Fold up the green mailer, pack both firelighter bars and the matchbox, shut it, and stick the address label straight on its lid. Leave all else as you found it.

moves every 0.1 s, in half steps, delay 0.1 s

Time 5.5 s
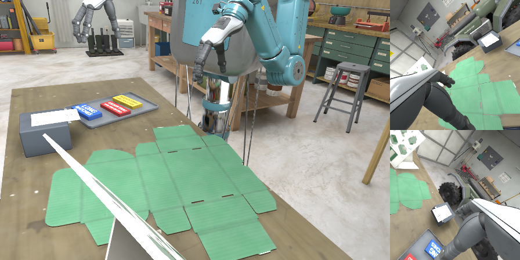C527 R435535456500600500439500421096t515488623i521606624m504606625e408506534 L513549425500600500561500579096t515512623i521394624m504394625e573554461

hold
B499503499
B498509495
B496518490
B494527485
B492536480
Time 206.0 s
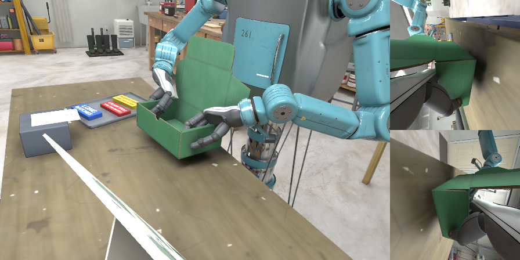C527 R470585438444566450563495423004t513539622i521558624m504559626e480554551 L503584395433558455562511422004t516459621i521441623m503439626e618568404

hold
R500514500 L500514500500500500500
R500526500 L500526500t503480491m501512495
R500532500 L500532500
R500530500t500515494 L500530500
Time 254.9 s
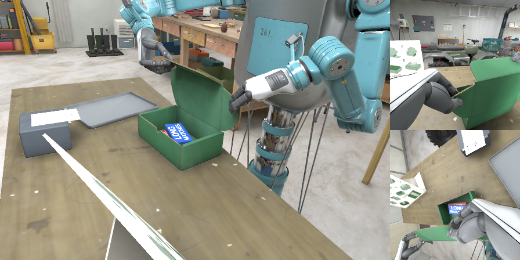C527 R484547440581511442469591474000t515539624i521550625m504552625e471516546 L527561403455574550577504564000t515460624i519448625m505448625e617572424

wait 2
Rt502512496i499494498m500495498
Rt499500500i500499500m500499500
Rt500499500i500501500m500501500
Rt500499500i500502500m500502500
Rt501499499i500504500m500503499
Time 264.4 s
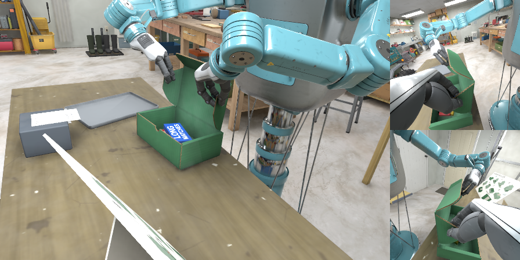C527 R484560448545587519544498410000t515540624i522551626m504552624e472517525 L517560406529587539578502437000t515461624i520449624m503449625e587530387

R483508513506544484500 L509508481514456490500
R487508514506542484500 L510508483512458491500
R489506513506540486500 L511506487512462491500
R492506510506532490500 L509506489511468493500
R496504509504522493500 L506504492507478496500
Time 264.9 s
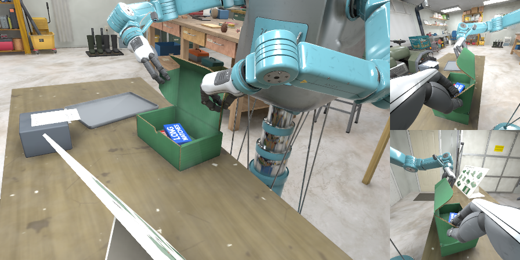C527 R480561451561579503505500400000t515539624i522551626m503552624e472520539 L519561403517579559596500472000t515461624i520448624m503449625e600535384

R498504507503514495500 L505502496503488497500
R499502502 L502502499
R500502500500500500500 L500502500500498500500
L500502500500500500500
hold
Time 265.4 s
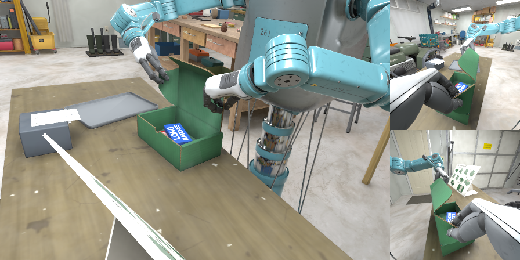C527 R480561451563577499497501400000t515539624i522551626m503552624e472520544 L520561402513577562598499480000t515461624i520448624m503449625e604537383

hold
Rt502515495i498489496m501496498 Lt500487496i500509497m501502499
Rt499500500i500499500m500499500 Lt500499500i500501500m500501500
Rt500499500i500501500m500501500 Lt500501500i500499500m500499500
Rt500499499i500502500m500502500 L500502500t500501500i499498500m499498500
Rt500499499i500503500m500503500 Lt500501499i500498499m500497499
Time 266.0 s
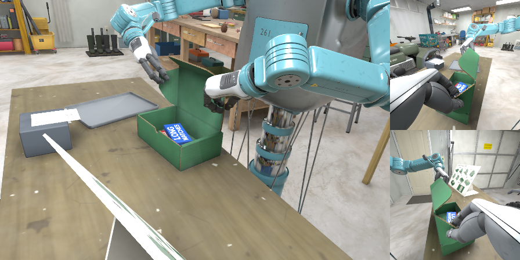C527 R480561451563577499497501400000t515536625i522551626m503552624e472520543 L520561402513577562598499480001t515463625i521447625m503448625e604537383

Rt500499499i501507501m500504500 Lt500502500i500497500m500497500
Rt500493500i501514500m500509501 Lt500509499i500490500m500489500
Rt500486500i500521499m500514501 Lt500514500i500485500m500486500
Rt500482500i499521497m500518501 Lt500517500i500482500m501485500
Rt500483500i499518499m500518501 Lt500516501i501483501m501484501
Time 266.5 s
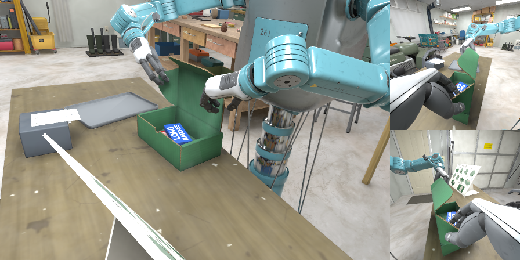C527 R480562452563577499497501400023t515527624i522566626m503564625e472521543 L520561402514577562598499480023t515473624i520435625m503435625e604537383

Rt500490500m501512500 Lm501487501
Rt500496500 Lt500505500m500492500
hold
hold
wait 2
R494494502500502500500 L500494494500498500500
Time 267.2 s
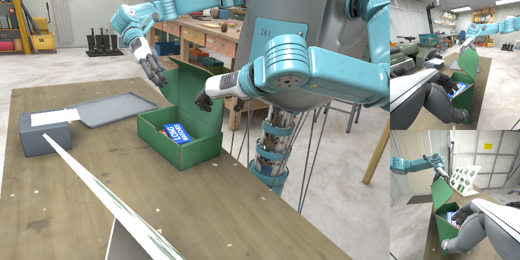C527 R480562451563577499497501400050t515514624i522579625m504579625e472521543 L520561402514577562598499480049t515485624i521421626m504421625e604537383

R482482503500504500500 L500482484502496499500
R471468506501508498500 L498468471503492497500
R463458508504514493500e494472508 L498456461505486495500
R465460509508526485500 L500460463511474489500
R477472513516538477500 L508472475519462480500
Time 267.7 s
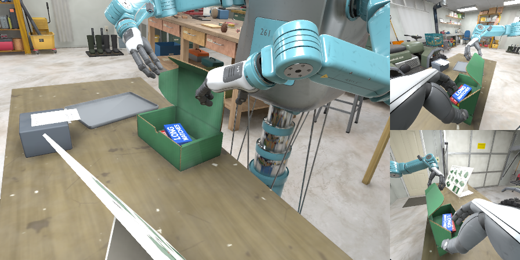C527 R474554453566575495489504401050t515514624i522579625m504579625e471517545 L519554395510575565599497488049t515485624i521421626m504421625e604534382

R488484516521546469500 L513486486524454473500
R495490518522550465500 L516492491527450470500
R498494517522552465500 L517494493529448471500
R500496516522552465500 L517494495529446471500
R501494518522552465500 L517494495529448469500
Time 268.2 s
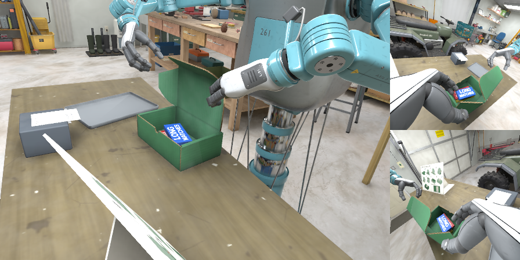C527 R472550456579556475452530418050t515514624i522579625m504579625e471513555 L522550393493556582591470528049t515485624i521421626m504421625e614533380

R501494518523552465500 L517494495529448469500
R500492516523554465500e506470536 L516494498531448469500
R500494516523554463500 L518494497531448469500
R503492518521552463500 L518494499529448469500
R505492517522552465500 L516492500529448469500
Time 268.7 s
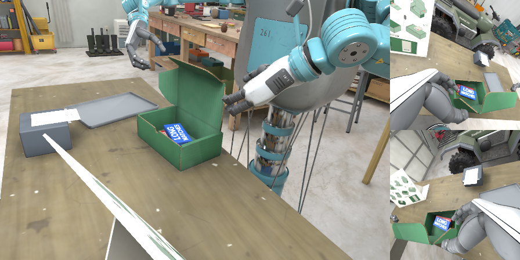C527 R472548460575538446436563456050t515514624i522579625m504579625e473507566 L526547392465539585558437552049t515485624i521421626m504421625e626530378

R508496514523552465500 L514496506529446471500
R517504508523552463500 L511504516529446471500
R527512499523552463500 L507510527531448469500
R535516492523552465500 L503516534531448469500
R539518491522550467500 L500518539528450472500
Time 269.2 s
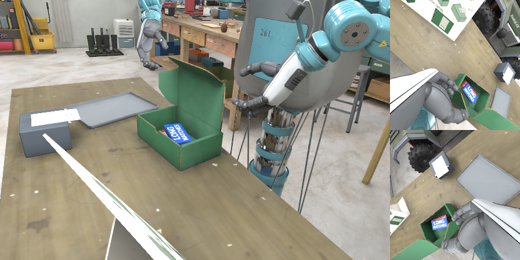C527 R476548461554531422451587500050t515514624i522579625m504579625e475503570 L528548396436531570511413548050t515485624i521421626m504421625e633527378

R539518489520548468500 L498518540526452472500
R531516492517540472500e491490475 L498514532523460477500
R521510492513528480500 L498510523516472483500
R514506496507518488500 L499508513509484489500
hold
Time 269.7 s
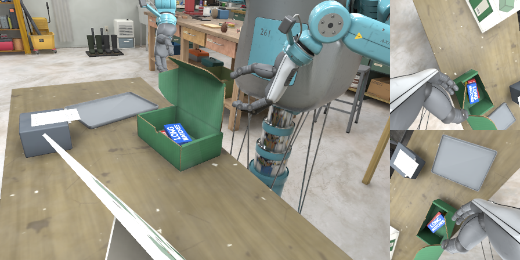C527 R483552458532534411477593527050t515514624i522579625m504579625e473501565 L527552403421534551479407529050t515485624i521421626m504421625e629528378

hold
L500500500
hold
R498500494497498505500 L495500504495502505500
R500502485488494518500 L486502508486504516500
R499506475481490528500 L474506511478508527500
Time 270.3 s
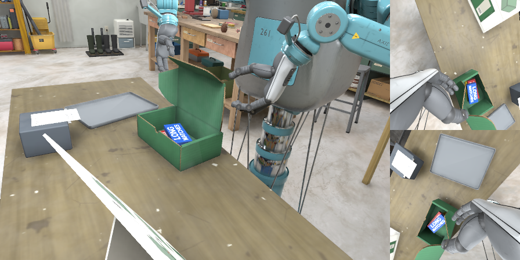C527 R483552457531533411476593526050t515514624i521579625m504579625e472501565 L526552404420533550480407530050t515485624i521421626m504421625e629529378

R500506469476488534500 L466506513474510532500
R500508463477490529500 L462508514476508527500
R501512458484494519500e495534474 L460510513484506517500
R493516460499500502500e494530462 L459516503499500502500
R482520465512506484500 L462520492515494486500
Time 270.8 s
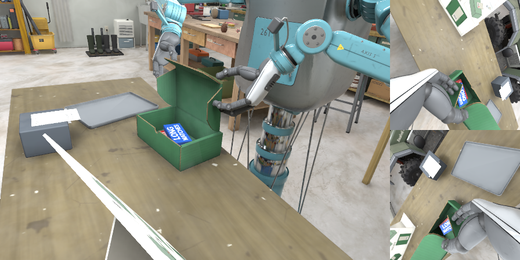C527 R483554448531525408453588508050t515514624i521580625m504579625e472507561 L517554407417525550502412548050t515485624i521420626m504421625e627535381

R475522469519510472500 L466524482524490475500
R472524472522510467500 L467526478527490470500m500499501
R470528475524510466500m499501501 L467528478527490470500
R472530474525508468500 L469530479526490468500
R475532476525508470500 L472532481525492468500m500499501
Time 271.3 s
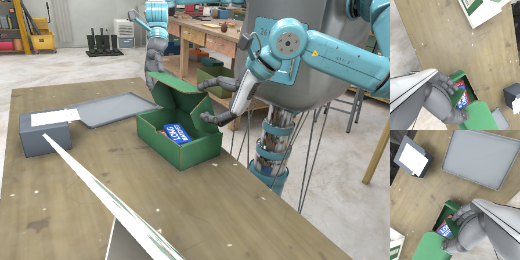C527 R476561441531534411478594528052t515513624i521580625m504579625e470508549 L508561401420534550478407528051t515487624i521421626m504421625e613536381

R476536480525508470500t500503500m500501501 L474536482525494468500
R479536483524506473500t499503500 L479536483523494471500
R484532486520504476500t499504500 L484532486520494474500t499497500
R490524492514502484500 L490524492514496482500t499496500
R497512497508500492500t499503500i500499500m500499500 Lt499495500
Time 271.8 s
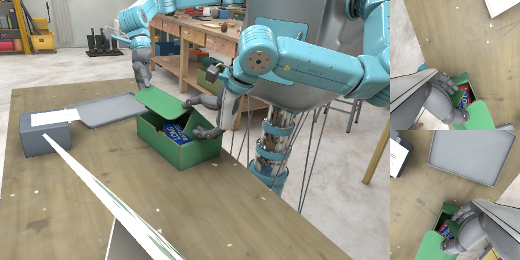C527 R470569436536543417503588547053t516512625i521580625m504580626e470512534 L502569397427543553454412508053t516488624i521421626m504420626e597535384

Rt500506499i500497499m500497499 L501504502501500498500
Rt500509499i499494500m500496499 Lt499495500
Lt499495500m500501500
Ri500497500 Lt499495500
Rt500505500 Lt499495499m500502499
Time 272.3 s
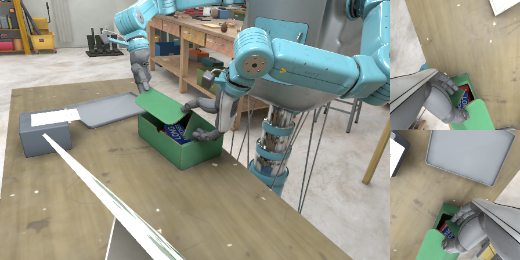C527 R470570436537544419504587549047t516515624i521574625m504579625e471513531 L502570397428544554452413507052t516487625i521421626m504419626e595534385

Rt500504500i500501500 Lt498495499
R499500502t500503500i500502500
R494492510t500501500i500503500m500499500 Lm500503500
R489480520t500497500i500506500m500503500 Lt499495500
R482464526498492507500t499494500i500508500m500506500 L500500500
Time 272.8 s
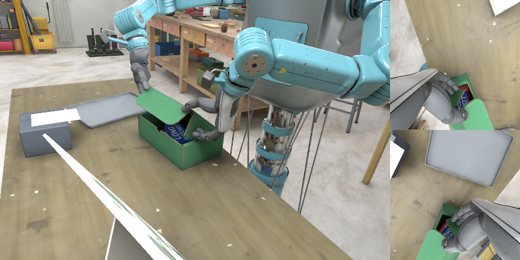C527 R469569438537544419504587549046t516516624i521576625m504578625e470512532 L502570397428544554452413507051t514486624i521421626m504420625e595534385

R481452528498482515500i500507500 Lt500495500
R491458511499468525500e496466501
R503470489496458532500t500498500e498470478
R510476475495452536500 Lt501495499
R513478472497452536500
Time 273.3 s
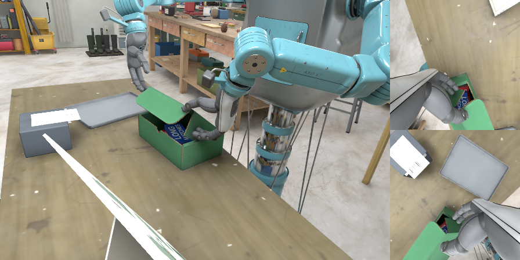C527 R468560440548551428474586544059t515510624i521584625m504584625e469505534 L502570397428544554452413507050t514486624i521421626m504420626e595534385

R513478472497452536500 Lm500502499
R513478472495452536500 Lt501495500
R513478474495452536500
R513478474495452536500
R515480471495452536500e505474474
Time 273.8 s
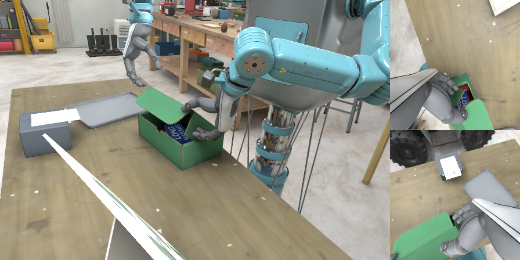C527 R472554434555567450432570519060t515509625i521584625m504584625e470500526 L502570397428544554452413507050t514486624i521421626m504421625e595534385

R516484469496452538500
R516492469498452538500 Lt502495500
R518500466497452536500
R522508465495452536500 Lm500501501
R521514463495454536500
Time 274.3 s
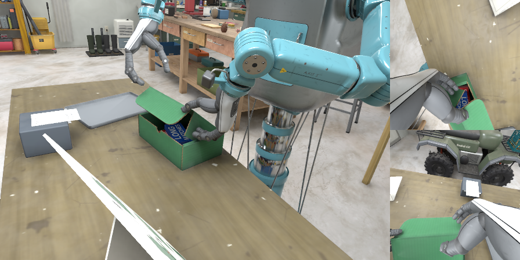C527 R476553426546584472412542481060t515509625i521584625m504584625e472496519 L502570397428544554452413507050t515486625i521421626m504421625e595535385

R521514463495454536500
R521514463497454534500e512494474
R519516470498460530500
R515516479496468524500
R514522490498480515500
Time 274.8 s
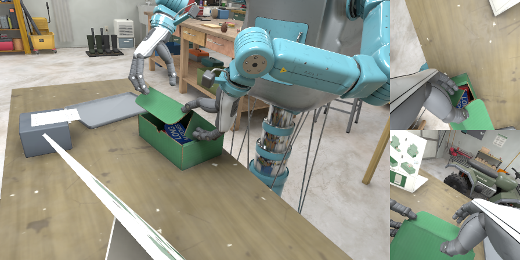C527 R481557417527595484418514444060t515509625i521584625m504584625e475495511 L502570397428544554452413507049t516485625i521421626m504421626e595534385

R512526499498490509500 Lt500496499
R512526505
R510522508 Lt499496499m500501499
R505514505
hold
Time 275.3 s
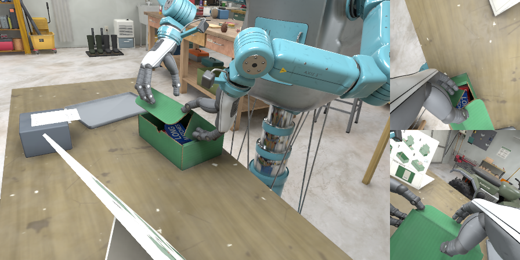C527 R483563418523596485422509438060t515509625i521584625m504584625e475498510 L502570397428544554452413507050t516485624i521421626m504421625e595534385

Lm499500500
R500500500 Lt499496500
L500500500
L508494492
L519488480
R500500500 L542480480m500501500
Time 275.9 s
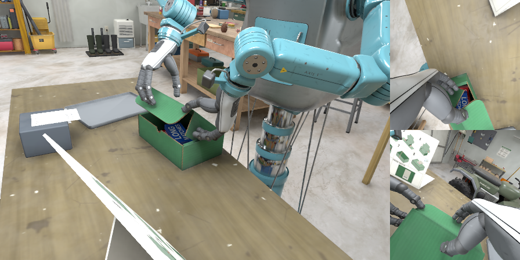C527 R483563418523596485422509438060t515509625i521584625m504584625e475499510 L503570396428544554452413507050t515485624i521421626m504420625e596534385

L568476490t501500500e566490476
L584482519494502502500t500503500m501500500
L587496545485506504500
L572514565471510508500t500503500
L549528574461514509500
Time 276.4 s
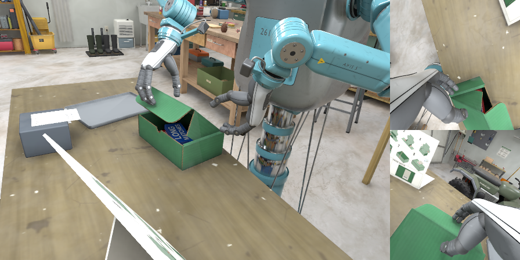C527 R484563418523596485422509438060t515509625i521584625m504585625e475499510 L521566398428546552453412512048t515484624i521421626m504421625e614533380

L534534580456518512500
L527536582456518512500
L499536587467512509500
L466536588481506505500e438574552
L445534579e429590575
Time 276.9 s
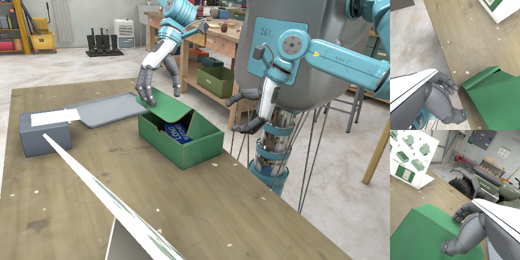C527 R484563418523596485422509438060t515509625i521584625m504585625e475499510 L529575419429556542465420549050t515485624i521421626m504421625e618539383

L444532567e438584583
L452524544500500500500e453560571
L459516524e467538553
L467510507e476520534
Rm500499501 L473508499e483512521
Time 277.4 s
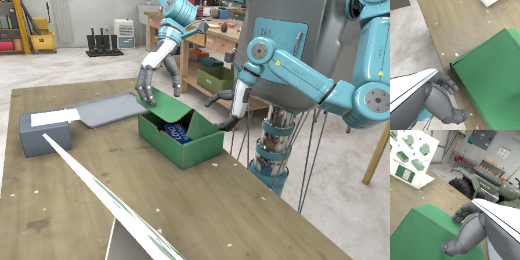C527 R483563418523596485422509438060t515509625i521584625m504585625e475499510 L515582434429557541467421552050t515486624i521421626m504421625e603557401

L482504497e491506511
hold
hold
hold
R509506504m500500499
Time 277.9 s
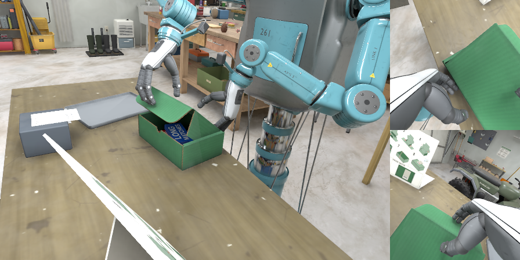C527 R483563418523596485422509438060t515509624i521584625m504584626e475499510 L512583434429557541467421552050t515486624i521421626m504421625e600559404

R517510508
R520516511500498500500m500499499
R520520513499498502500
R521524515497500503500m500497500
R520524513497500503500
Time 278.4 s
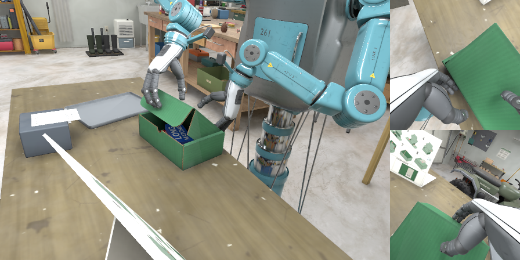C527 R487567420521596484422507438061t515509624i521584625m504587625e475500511 L512583434429557541467421552050t515486624i521421626m504421625e600559404

R513526509500500500500m500496500e501508498 Li500500499
R505530503505500495500m500496500
R497532497506500492500m500496500
R492534494506500492500m500496500
R492532494506500492500m500496500
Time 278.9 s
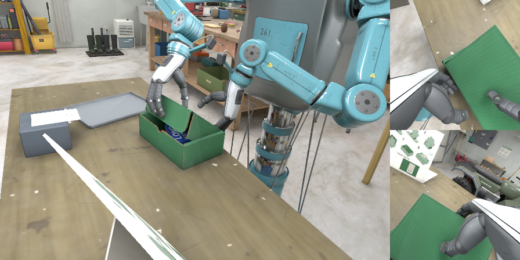C527 R489573421523596485422509438062t515508624i521585625m504586625e475503511 L512583434429557541467421552050t515486624i521421625m504421625e601559404

R495528495505500495500i500499501m500495500
R497522497t499504500i500497500m500498500
Rt499508500i500494500m500497499
Li500501501
Ri500495500
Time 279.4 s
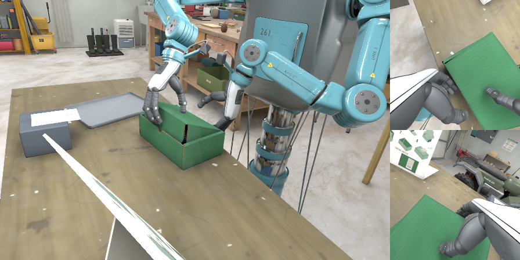C527 R488577420527595488423514438063t516507624i521585625m504586625e476506510 L512583434429557541467421552050t515486624i521420625m504421625e601559404

Rm500497500
Rt499506500i500496500m500498500
R499504498t500502500i500499500m500499500
R495500497t500499500i500501500m500501500 Li501500500
R495496495492500510500i500501500
R495496495486500518500t500498500i500502500m500502500
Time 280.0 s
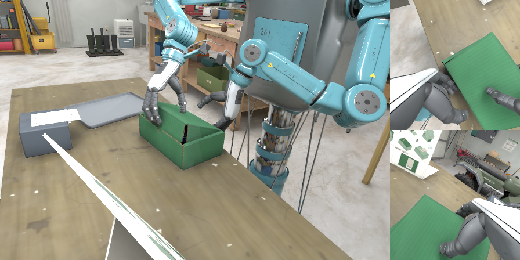C527 R487577420526596488422513438065t516506624i521586625m504587625e476506509 L512583434429557541467421552050t515486624i521421626m504421625e601559404

R495496497482500524500t500498500i500503500m500503500
R495496497480500526500t500497500i500505500m500504500e496510509
R498500499480500526500t499499501i500504500
R498504501480502524500t498501501
R501508502483502521500
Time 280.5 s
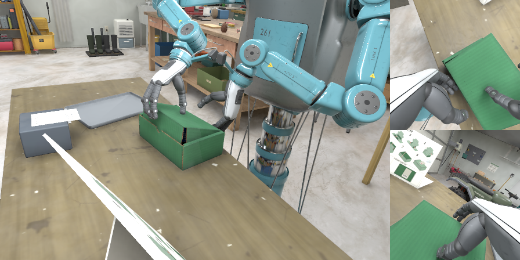C527 R486575419506596472423487438076t517499624i521590625m504591625e475508512 L512583434429557541467421552050t515486624i522421626m504421625e600559404

R500508500486500518500t498503500
R499508498489500513500t497503500e504514499
R498510499492500510500t497504500 Li500500499
R498510499496500507500t498505500
R496512499t498505500
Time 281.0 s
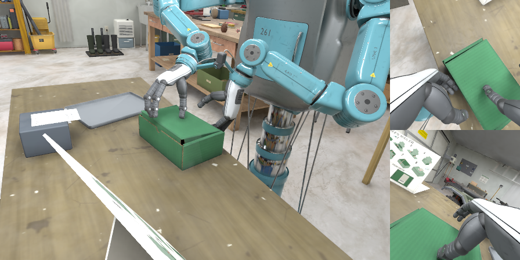C527 R486576419495593463425472440076t515500624i521591625m504591625e476512513 L512583434429557541467421552050t515486624i522421625m504421625e600559404

R496512499t498505500
R496512499t498505500
R496512499
R496512499
hold
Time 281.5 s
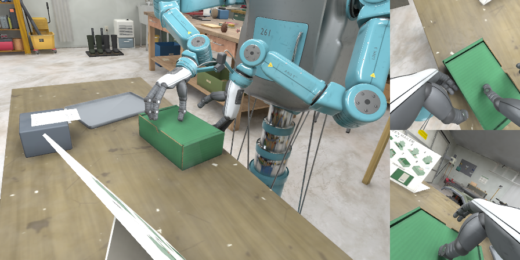C527 R486578419495593462425471440073t515503624i521591625m504591625e476514512 L512583434429557541467421552050t515486624i522421625m504421625e601559404

hold
Rt498501501
hold
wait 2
R496504499t499500500 L510488499
R496496499 L524472498498502501500
